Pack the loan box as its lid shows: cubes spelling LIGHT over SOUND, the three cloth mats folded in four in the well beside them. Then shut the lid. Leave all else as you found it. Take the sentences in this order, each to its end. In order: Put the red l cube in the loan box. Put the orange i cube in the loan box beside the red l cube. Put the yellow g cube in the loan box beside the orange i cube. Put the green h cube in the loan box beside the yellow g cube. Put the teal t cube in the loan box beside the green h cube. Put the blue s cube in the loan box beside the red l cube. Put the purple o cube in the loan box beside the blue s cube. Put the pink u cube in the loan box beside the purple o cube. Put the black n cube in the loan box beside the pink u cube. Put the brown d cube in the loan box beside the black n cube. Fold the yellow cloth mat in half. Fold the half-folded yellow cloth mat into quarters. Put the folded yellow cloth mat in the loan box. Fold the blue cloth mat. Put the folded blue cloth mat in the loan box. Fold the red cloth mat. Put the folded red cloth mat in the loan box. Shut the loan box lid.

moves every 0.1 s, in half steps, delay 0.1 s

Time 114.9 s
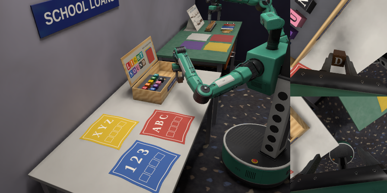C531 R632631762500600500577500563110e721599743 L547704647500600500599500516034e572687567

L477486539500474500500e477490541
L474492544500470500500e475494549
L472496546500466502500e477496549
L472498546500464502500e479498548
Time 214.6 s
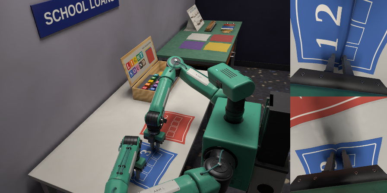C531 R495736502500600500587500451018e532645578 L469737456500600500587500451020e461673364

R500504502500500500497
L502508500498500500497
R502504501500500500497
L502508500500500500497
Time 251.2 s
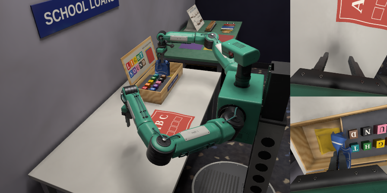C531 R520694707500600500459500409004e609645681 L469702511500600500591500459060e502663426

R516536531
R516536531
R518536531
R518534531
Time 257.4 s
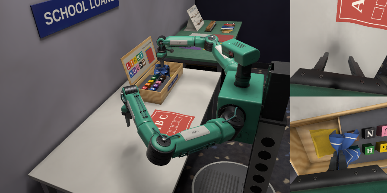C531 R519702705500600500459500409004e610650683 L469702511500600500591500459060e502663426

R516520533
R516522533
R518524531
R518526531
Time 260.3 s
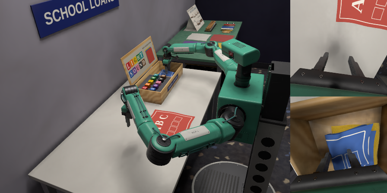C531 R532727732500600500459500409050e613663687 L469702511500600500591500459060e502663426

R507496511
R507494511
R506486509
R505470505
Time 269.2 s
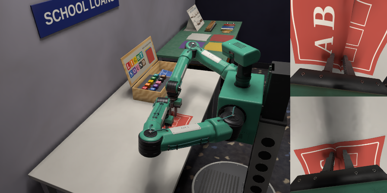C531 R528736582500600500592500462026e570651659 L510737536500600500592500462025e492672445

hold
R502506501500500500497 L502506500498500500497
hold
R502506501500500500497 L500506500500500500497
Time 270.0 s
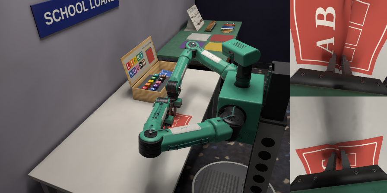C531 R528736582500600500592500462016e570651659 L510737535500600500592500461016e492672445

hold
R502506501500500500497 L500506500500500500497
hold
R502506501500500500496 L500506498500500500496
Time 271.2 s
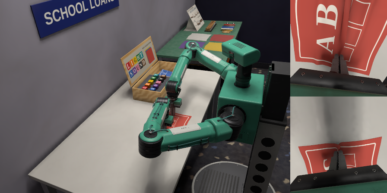C531 R528736582500600499593500462003e570652659 L510737536500600501592500462002e492672445

R504468499e508478500 L501470498
R504452499e512472499 L502450500
R506444499500502500500e515472501 L504442501500502502500
R506440499e515476502 L502440501
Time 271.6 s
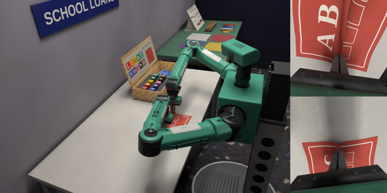C531 R528731582500600500592500462003e571648659 L509731535500600500592500462002e492669444

R504434499500502500500e517472502 L502438500500502500500
R504436499500502500500e516472500 L502436500
R506436499500502500500e516472498 L502436500498502500500
R506436499500502500500e516474498 L502436500498504500500
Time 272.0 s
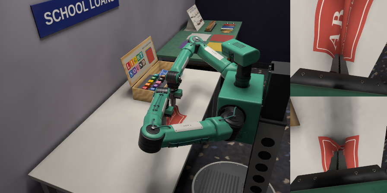C531 R529718582500600500592500461003e575641659 L510718535500600501592500461002e494663444

R506436499500502500500e516474498 L502436501
R504436499500502500500e516474496 L502436501
R504440501500502500500 L504440499500502500500
R504462499 L504462499
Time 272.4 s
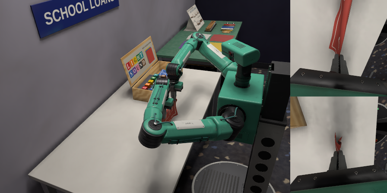C531 R529704582500600500591500459003e579635658 L510705535500600500591500459002e495657444

L502486500
hold
hold
R502498501
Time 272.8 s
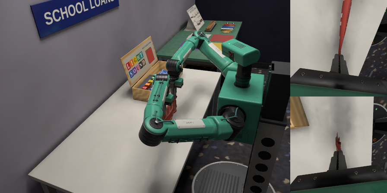C531 R530699582500600500591500459003e580633658 L510700535500600500591500458002e495655444

hold
hold
hold
hold
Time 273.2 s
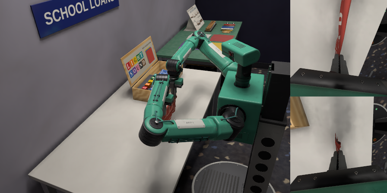C531 R530699582500600500591500459003e580633658 L510700535500600500591500458002e495655444

hold
hold
hold
R493518504 L493516506
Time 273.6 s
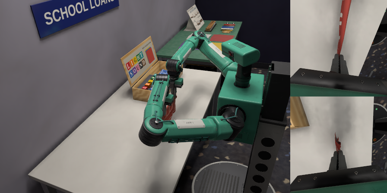C531 R530699582500600500591500459003e580633658 L510700535500600500591500458002e495655444

R483536508 L482534511
R474540513 L472538513
R469534516 L469532516e492514510
R465526517 L465526517e493510514
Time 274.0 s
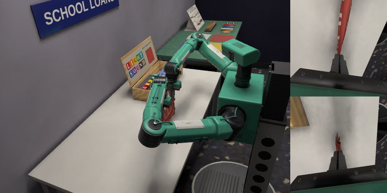C531 R526705583500600500591500459003e578637659 L506706537500600500591500458002e494658445

R464524519 L464524519
R464524519 L464524519
R463526517 L462524520
R463528517 L465526517
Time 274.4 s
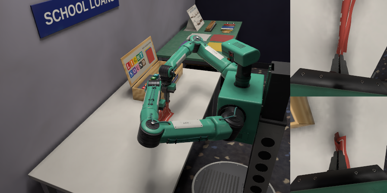C531 R518711587500600500591499459003e575641659 L498712541500600500591500458002e493661448

R465530517 L467530516
R467530518e484518494 L467532516
R467532516 L467532516
R469532516 L467530516
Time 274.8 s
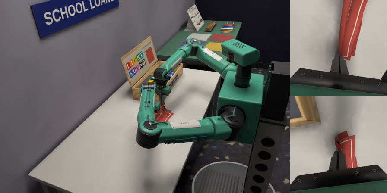C531 R510717591500600500591500459003e571646658 L490718544500600500591500458002e491664451

R467532516 L467532516e493514520
R467532516 L467532518e493510522
R467532516 L467532516
R467532516 L467530516
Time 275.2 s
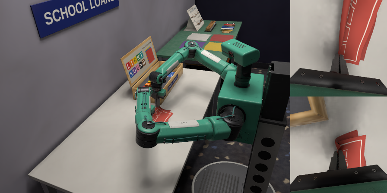C531 R502725594500600500591500459003e568650657 L482725548500600500591500459002e489667455

R467532516 L467530516
R467532516 L467532516
R469530516 L469530516
R482518511 L482516511
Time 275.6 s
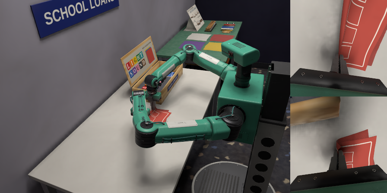C531 R495732598500600500591499459003e564656655 L475733551500600500591500459002e488671459

hold
hold
hold
hold
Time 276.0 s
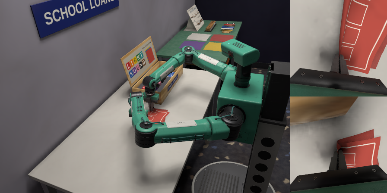C531 R492734599500600500591500459003e563658655 L472735552500600500591500458002e488672461

R500500500500500500540 L500500500500500500540
R502498500500500500540 L502498500500500500540
R502498500500500500540 L502498500500500500540
R502498500500500500528 L502498500500500500521
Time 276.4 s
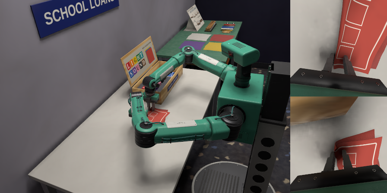C531 R492735599500600500591500459032e563658654 L472735552500600500591500459038e488672461

hold
hold
hold
R499498502 L499496502
R493496506 L493496506
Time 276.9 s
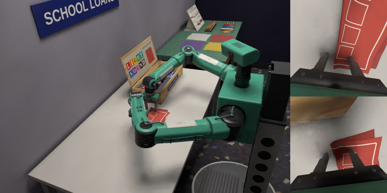C531 R492735599500600500591500459060e563658654 L472735552500600500591500459059e488672461

R487496507 L487496507
R483490508 L485490508
R487474505 L487474507
R493462504 L493462506
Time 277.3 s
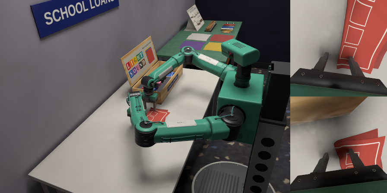C531 R489734600500600500591500459060e562658654 L469734553500600500591500459059e487672462

R499472502 L499472502
hold
hold
hold
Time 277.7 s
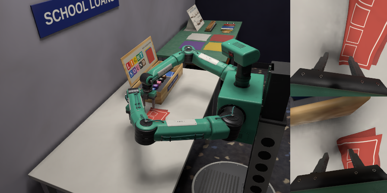C531 R488729601500600500591500459060e562656653 L468729554500600500591500459059e487670463

R527478491 L526478487e503484489
R555460482 L551460475e507478471
R572462476 L569462464500500500500e509482463
R578478472500500498500e527476516 L575480463499500496500e508492465
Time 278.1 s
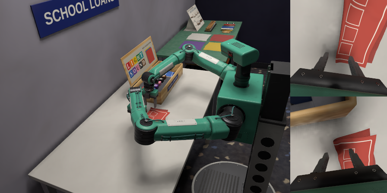C531 R493725599500600500591500459060e565653655 L473726552500600500591500459059e488668460

R579492470499500496500e524482515 L577492460e508496465
R581496470497500495500e523488517 L579498460497500497500e508500467
R583498469e520490516 L581498459497500497500e508500467
R585498469499500496500 L581498459497500495500e509498469
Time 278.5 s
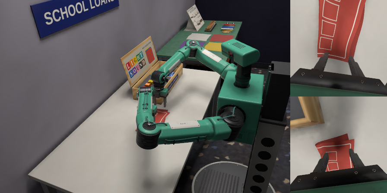C531 R510723593502600499591498459060e571648659 L489723544501600499591499459059e491666451

R585498469499500496500 L583498459
R578498472497500497500 L577500460497500497500
R549498484497500497500 L548500476
L517500492
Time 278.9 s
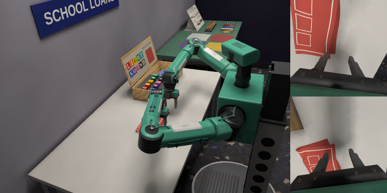C531 R527722587504600498591496459060e575646662 L506723535503600498591496458059e493666444

R504500499 L502500501500500498500
R502500500
hold
hold
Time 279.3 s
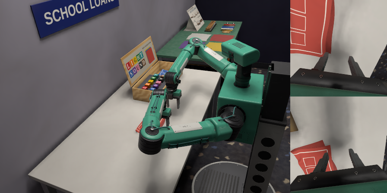C531 R529723586505600497591495459060e576646662 L507723535505600498591495458059e493666444

R504530501 L504528493
R507558502 L505556488
R506558500e485524498 L503558489
R504538499e489514497 L501538496
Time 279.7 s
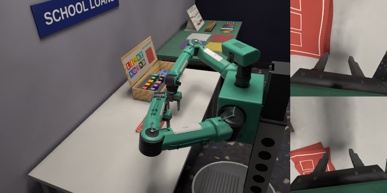C531 R530729586505600498591494459060e575649663 L508729533505600497591495458059e493669443

R502526500 L502528500
R502522501 L504524501
R502514501 L502512501
hold
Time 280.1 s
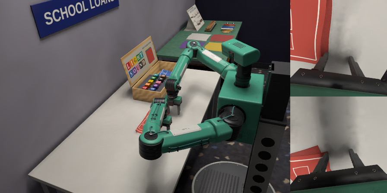C531 R530736586505600498591495459060e573652662 L508736533504600498591495459059e492673443

hold
R503504505 L502504500
R504504509
R507504511
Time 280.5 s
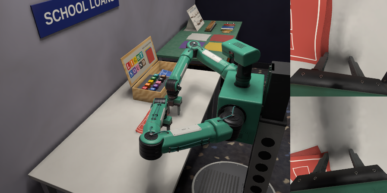C531 R530736586504600498591496459060e573652662 L508736533504600498591496459059e493673443

R507504511
R507504511
R507504511
R507504511
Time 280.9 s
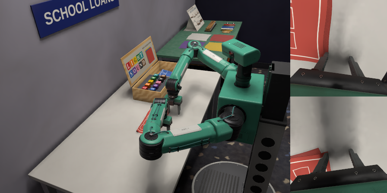C531 R530736588504600498591496459060e575652664 L508736533504600498591496459059e493673443

R507504511
R507504511
R507504511
hold
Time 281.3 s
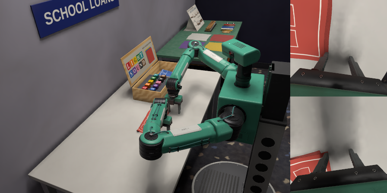C531 R531736590504600498591496459060e576652665 L508736533504600498591496459059e493673443

R505504505
hold
hold
hold
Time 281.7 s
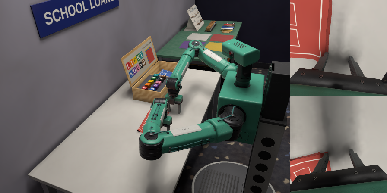C531 R531736591504600498591496459060e577652666 L508736533504600498591496459059e493673443

R502490501500502498510 L503492497
R502476500 L505478495
R497458497 L506460492e505478495
R494448493500502500500 L507448488e508472490
R485456489502514500500 L500454484
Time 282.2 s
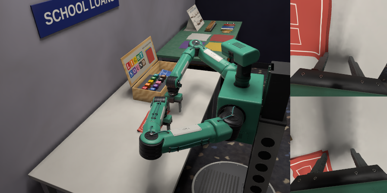C531 R531731591505600497591495458070e578650666 L508732532504600498591495459059e493670441

R478468487502526500500 L492464483
R472476486500534500500 L484474483
R472480488500536500500e486482479 L480476484500500502500
R472482488502536500500 L480478486
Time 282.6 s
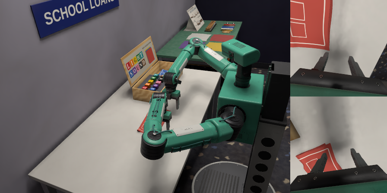C531 R526724588504600497583495444070e576646663 L507724528504600498591495458059e495667437

R472482488502534501500 L480478484
R472482486500534502500 L480480484
R472482488500536502500 L482480486500500502500
R472482488502536501500 L482478486
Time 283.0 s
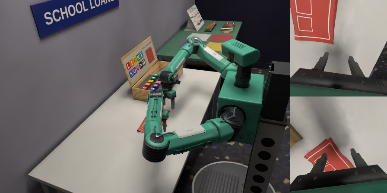C531 R520720585503600497566496425070e573642658 L502720525504600498591496458059e497667433

R472482488502534500500 L480478484
R472482486500534500500 L480480484
R472482488500534502500 L480480486500500502500
R472482488502536501500 L482478486
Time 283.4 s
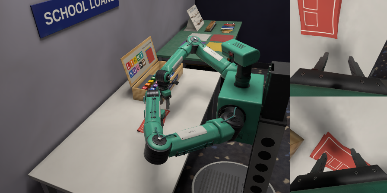C531 R514717583503600498544497410070e570640653 L497716522503600498591497459059e499666430

R472482488502536501500e485482471 L482478484500500502500
R472480488500536502500e486482470 L480478484
R472480488500534502500 L480478486
R472482488502534500500 L482478486500500502500
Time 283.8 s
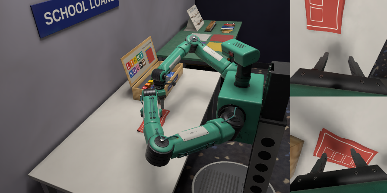C531 R507713580501600498519498402070e568636647 L493712518502600499591498458059e501665427

R472482488502534500500 L482480486
R472482488500536502500 L480480486e506492492
R473482490500536502500 L480478486500500502500
R473480490500536502500 L482476486
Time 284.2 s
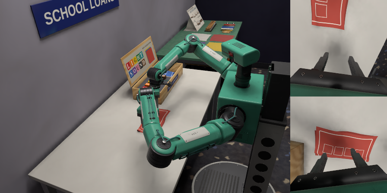C531 R501709577501600499493499400070e565633641 L488708515501600499591498458059e503665425

R472482488502534501500 L482478484
R472482488502534500500 L480478484
R474482488502534500500 L482480486500500502500
R484488494500522502500 L490486492
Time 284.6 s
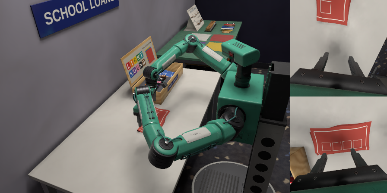C531 R494706575501600500467500405070e562631635 L484703511501600500591499458059e504664423

R498494499
hold
hold
hold
